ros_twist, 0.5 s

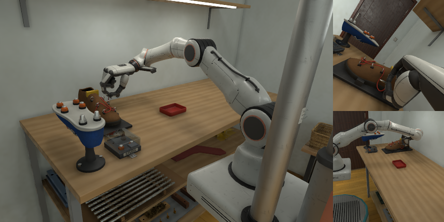R 748 215 90, -2 47 -88, -7 88 47, 0, tips 25 56 154, 27 75 157, 10 63 91, -14 59 82, -31 58 74. Base. Camera -253 597 445, 75 -55 -37, -58 -82 4

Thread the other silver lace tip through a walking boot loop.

twist: {linear: {x: 0.013, y: -0.110, z: -0.047}, angular: {x: -0.47, y: -0.13, z: 0.08}}
gripper: {position: 0.000}
thumb: {thumb_x: 0.000, thumb_y: 0.000, thumb_z: 0.000}
index: {index_x: 0.000, index_y: 0.000, index_z: 0.000}
middle: {middle_x: 0.000, middle_y: 0.000, middle_z: 0.000}
ring: {ring_x: 0.000, ring_y: 0.000, ring_z: 0.000}
little: {little_x: 0.000, little_y: 0.000, little_z: 0.000}
cmd_vel: {linear: {x: 0.000, y: 0.000}, angular: {z: 0.000}}
